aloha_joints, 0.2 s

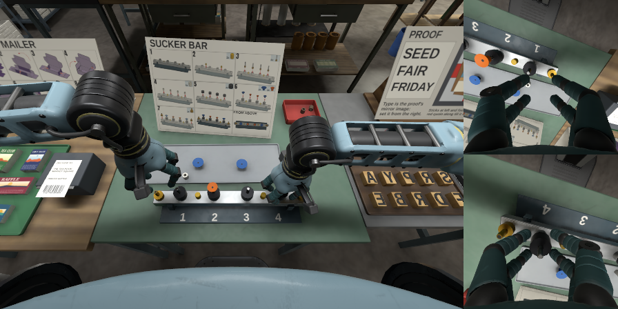R joints 79 51 -93 137 -103 88 161, 310 -132 84, 0 0 -100, -27 96 0, 27, tips 19 -22 131, 19 22 131, -19 22 131, -19 -22 131. L joints 101 60 -95 141 -84 89 -171, 310 166 164, 0 0 -100, -32 95 0, 32, tips 18 24 131, 19 -24 131, -19 -25 131, -19 24 131. Torso joints 735. Base. Head 0 57. Camera 123 0 561, 54 0 -84, 0 -100 0
[1.757, 1.053, -1.661, 2.463, -1.464, 1.549, -2.987, 0.29, 0.018, 0.024, 0.131, 0.019, -0.024, 0.131, -0.019, -0.025, 0.131, -0.019, 0.024, 0.131, 1.380, 0.896, -1.619, 2.392, -1.799, 1.528, 2.803, 0.25, 0.019, -0.022, 0.131, 0.019, 0.022, 0.131, -0.019, 0.022, 0.131, -0.019, -0.022, 0.131, 0.735, 0.000, 0.000, 0.000, -0.002, 1.000]

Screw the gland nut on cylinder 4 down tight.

[1.757, 1.053, -1.661, 2.463, -1.464, 1.549, -2.987, 0.29, 0.019, 0.025, 0.131, 0.019, -0.024, 0.131, -0.019, -0.024, 0.130, -0.019, 0.024, 0.131, 1.421, 0.894, -1.655, 2.393, -1.786, 1.506, 2.230, 0.24, 0.019, -0.022, 0.132, 0.019, 0.022, 0.131, -0.019, 0.022, 0.131, -0.019, -0.022, 0.132, 0.735, 0.000, 0.000, 0.000, -0.004, 1.000]
